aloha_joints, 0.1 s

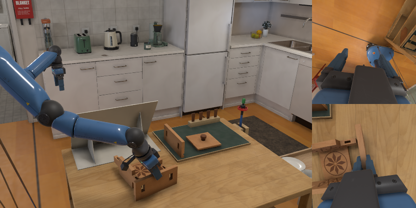R joints 40 34 49 19 -64 -47, 597 -565 85, 44 1 -90, 2 -100 0, 15. L joints 26 18 97 0 -115 -26, 485 414 186, 0 0 -100, 0 -100 0, 94. Torso joints 835. Base. Camera 76 -1382 809, 49 78 -39, 85 -53 1
[0.457, 0.316, 1.698, 0.000, -2.013, -0.457, 1.00, 0.699, 0.602, 0.847, 0.329, -1.120, -0.814, 0.16, 0.835, 0.000, 0.000, 0.000]

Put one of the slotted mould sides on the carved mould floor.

[0.457, 0.316, 1.698, 0.000, -2.012, -0.457, 1.00, 0.690, 0.587, 0.868, 0.325, -1.123, -0.803, 0.01, 0.835, 0.000, 0.000, 0.000]
